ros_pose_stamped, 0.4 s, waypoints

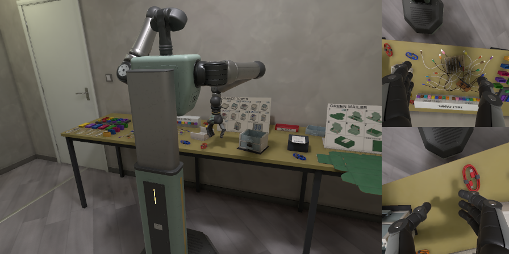R 439 -136 93, -1 0 -100, 23 97 0, 55, tips 0 -38 145, 23 34 146, 0 35 146, -23 34 146. L 403 329 337, 0 1 -100, 0 100 1, 126, tips 0 76 145, 23 -74 147, 0 -74 147, -23 -74 147. Base. Camera -979 -530 659, 88 36 -32, 36 -93 -4
right_pose: {position: {x: 0.4395, y: -0.1358, z: 0.0934}, orientation: {x: -0.114, y: -0.993, z: 0.002, w: 0.003}}
right_gripper: {position: 0.0551}
right_thumb: {thumb_x: 0.0000, thumb_y: -0.0383, thumb_z: 0.1449}
right_index: {index_x: 0.0230, index_y: 0.0341, index_z: 0.1464}
right_middle: {middle_x: 0.0000, middle_y: 0.0345, middle_z: 0.1463}
right_ring: {ring_x: -0.0230, ring_y: 0.0342, ring_z: 0.1464}
left_pose: {position: {x: 0.4025, y: 0.3294, z: 0.3367}, orientation: {x: -0.002, y: 1.000, z: 0.003, w: 0.002}}
left_gripper: {position: 0.1261}
left_thumb: {thumb_x: 0.0000, thumb_y: 0.0757, thumb_z: 0.1449}
left_index: {index_x: 0.0230, index_y: -0.0741, index_z: 0.1465}
left_middle: {middle_x: 0.0000, middle_y: -0.0741, middle_z: 0.1465}
left_ring: {ring_x: -0.0230, ring_y: -0.0741, ring_z: 0.1465}
base: {forward: 0.0000, left: 0.0000, turn_left: 0.000}

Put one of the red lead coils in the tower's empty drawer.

right_pose: {position: {x: 0.4109, y: -0.0479, z: 0.0619}, orientation: {x: 0.053, y: -0.999, z: 0.001, w: 0.003}}
right_gripper: {position: 0.0573}
right_thumb: {thumb_x: 0.0000, thumb_y: -0.0383, thumb_z: 0.1452}
right_index: {index_x: 0.0230, index_y: 0.0364, index_z: 0.1466}
right_middle: {middle_x: 0.0000, middle_y: 0.0369, middle_z: 0.1465}
right_ring: {ring_x: -0.0230, ring_y: 0.0366, ring_z: 0.1465}
left_pose: {position: {x: 0.4025, y: 0.3301, z: 0.3362}, orientation: {x: -0.002, y: 1.000, z: 0.003, w: 0.002}}
base: {forward: 0.0000, left: -0.0001, turn_left: 0.000}
